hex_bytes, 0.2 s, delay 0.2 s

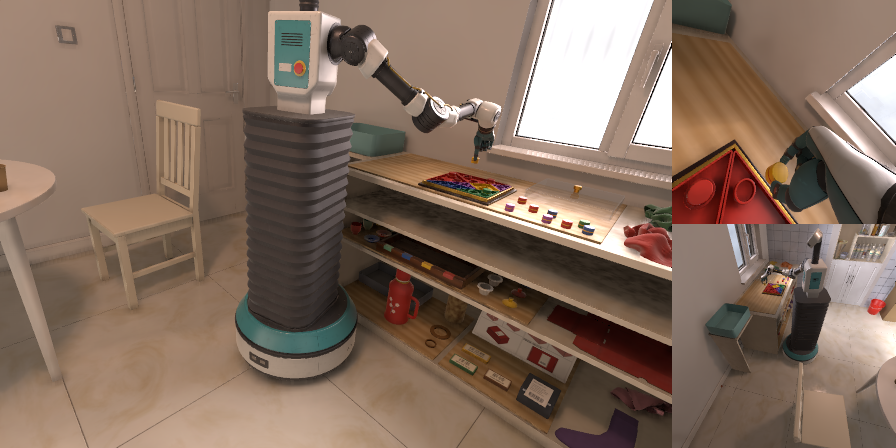R 637 295 1521, 1 100 2, 43 -2 90, 14, tips 15 27 124, 15 67 125, 7 45 65, -10 42 57, -22 42 52. Base. Camera 1215, 3 40 92, 100 -7 0

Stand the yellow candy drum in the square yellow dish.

7235D98047FF7FB7ADFFF800800800800800800800800800800800800800800800800800800
